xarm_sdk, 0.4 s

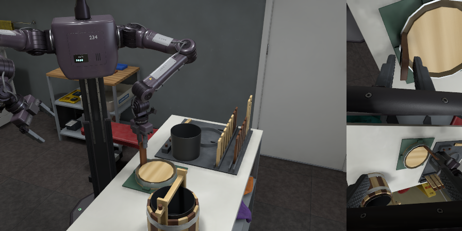R 538 -187 1215, -18 54 -82, -86 32 40, 110. L 368 195 972, 0 0 -100, 87 50 0, 27. Base. Camera 1660 -6 1778, -86 24 -45, 27 96 -1
right.set_servo_cartesian([537.6, -186.6, 1215.5, 154.2, 23.7, -121.2])
right.set_gripper_position(850)
left.set_servo_cartesian([368.3, 194.8, 971.6, -180.0, -0.1, 120.0])
left.set_gripper_position(206)
base.move(0.0, 0.0, 0.0)

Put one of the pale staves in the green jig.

right.set_servo_cartesian([537.7, -187.1, 1215.3, 154.3, 23.7, -121.2])
left.set_servo_cartesian([348.0, 238.2, 1021.4, -180.0, 0.0, 103.6])
